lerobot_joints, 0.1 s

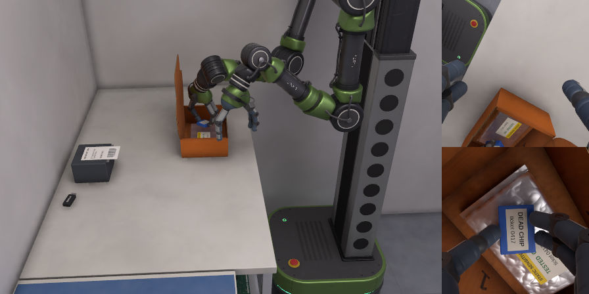R joints -36 15 92 -38 -94 -124, 504 -4 59, -9 -11 -99, -87 50 2, 31, tips 0 -24 145, 12 22 146, -12 27 146. L joints 4 -9 140 -14 -95 -163, 402 271 171, -2 -1 -100, 89 46 -3, 99, tips 0 59 146, 12 -58 147, -12 -58 147. Torso joints 653. Base. Camera 475 1486 892, -2 -84 -54, -100 3 -2
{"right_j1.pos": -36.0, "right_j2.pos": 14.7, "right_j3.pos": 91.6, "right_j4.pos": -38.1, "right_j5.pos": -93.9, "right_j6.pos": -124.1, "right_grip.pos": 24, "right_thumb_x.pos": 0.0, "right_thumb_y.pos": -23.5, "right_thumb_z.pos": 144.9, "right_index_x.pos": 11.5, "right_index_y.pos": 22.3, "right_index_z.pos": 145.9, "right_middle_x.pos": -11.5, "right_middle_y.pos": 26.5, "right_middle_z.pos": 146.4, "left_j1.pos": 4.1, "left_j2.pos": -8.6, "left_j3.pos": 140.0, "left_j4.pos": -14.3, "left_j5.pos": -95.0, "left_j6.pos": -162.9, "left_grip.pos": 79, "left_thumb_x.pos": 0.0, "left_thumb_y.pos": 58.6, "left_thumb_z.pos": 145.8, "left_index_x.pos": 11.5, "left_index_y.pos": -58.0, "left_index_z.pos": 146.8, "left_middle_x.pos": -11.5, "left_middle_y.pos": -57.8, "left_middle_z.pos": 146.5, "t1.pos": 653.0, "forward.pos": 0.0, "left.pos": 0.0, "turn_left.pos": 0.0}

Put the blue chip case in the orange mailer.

{"right_j1.pos": -36.0, "right_j2.pos": 14.3, "right_j3.pos": 89.6, "right_j4.pos": -38.0, "right_j5.pos": -91.8, "right_j6.pos": -122.5, "right_grip.pos": 13, "right_thumb_x.pos": 0.0, "right_thumb_y.pos": -17.8, "right_thumb_z.pos": 143.6, "right_index_x.pos": 11.5, "right_index_y.pos": 17.4, "right_index_z.pos": 144.4, "right_middle_x.pos": -11.5, "right_middle_y.pos": 20.3, "right_middle_z.pos": 144.9, "left_j1.pos": 4.1, "left_j2.pos": -8.6, "left_j3.pos": 140.0, "left_j4.pos": -14.3, "left_j5.pos": -95.0, "left_j6.pos": -162.9, "left_grip.pos": 79, "left_thumb_x.pos": 0.0, "left_thumb_y.pos": 59.3, "left_thumb_z.pos": 145.6, "left_index_x.pos": 11.5, "left_index_y.pos": -58.1, "left_index_z.pos": 146.4, "left_middle_x.pos": -11.5, "left_middle_y.pos": -57.7, "left_middle_z.pos": 147.0, "t1.pos": 653.1, "forward.pos": 0.0, "left.pos": 0.1, "turn_left.pos": 0.0}
